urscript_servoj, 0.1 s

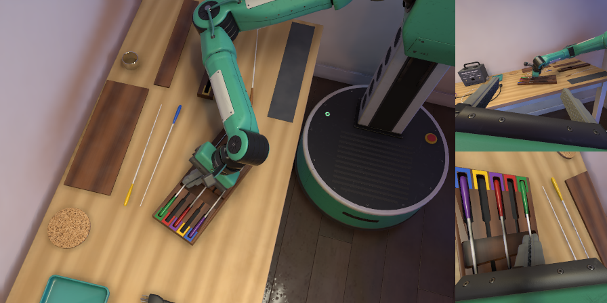R joints 38 64 -41 103 -150 99 38, 579 -567 26, 22 -60 -77, -30 -79 53, 2. L joints 57 13 -18 78 -69 85 -70, 662 43 307, -17 -98 -7, -93 18 -33, 110. Torso joints 586. Camera 1016 -390 1132, -44 -9 -90, -25 97 3
servoj([0.6647, 1.1154, -0.7175, 1.7971, -2.6102, 1.7298, 0.6547]) # right
rq_move(249) # right
servoj([0.9875, 0.2339, -0.3201, 1.3655, -1.2119, 1.4909, -1.2213]) # left
rq_move(0) # left
set_torso([0.586])

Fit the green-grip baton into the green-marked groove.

servoj([0.6662, 1.1150, -0.7170, 1.7959, -2.6086, 1.7307, 0.6527]) # right
rq_move(236) # right
